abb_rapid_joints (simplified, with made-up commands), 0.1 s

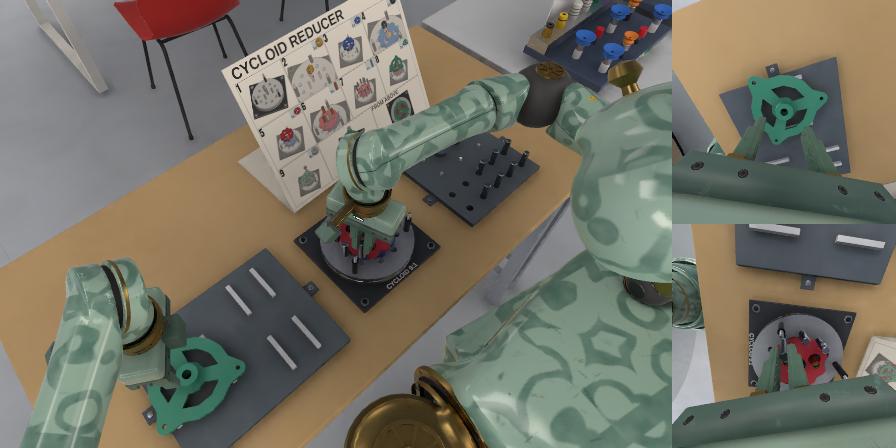R joints 99 -2 -88 93 124 -112 8, 403 89 94, 1 1 -100, 84 54 1, 11. L joints 103 93 -88 125 -126 115 66, 357 430 116, 1 0 -100, 96 -29 1, 50. Torso joints 271. Base. Camera 66 308 754, 50 -25 -83, -48 -88 -2
T_ROB_R: MoveAbsJ [98.5,-1.8,-87.7,93.0,124.3,-112.2,8.4], v10, fine, tool0;
T_ROB_R: g_MoveTo 10.7;
T_ROB_L: MoveAbsJ [103.2,93.2,-87.7,124.9,-126.0,115.4,66.2], v10, fine, tool0;
T_ROB_L: g_MoveTo 50.1;
Set_torso [271.5];
Set_base [0.0,0.0,0.0];

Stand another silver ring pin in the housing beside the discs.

T_ROB_R: MoveAbsJ [97.3,-1.9,-88.3,92.9,122.8,-111.6,8.0], v50, fine, tool0;
T_ROB_R: g_MoveTo 7.7;
Set_base [0.1,0.2,0.0];
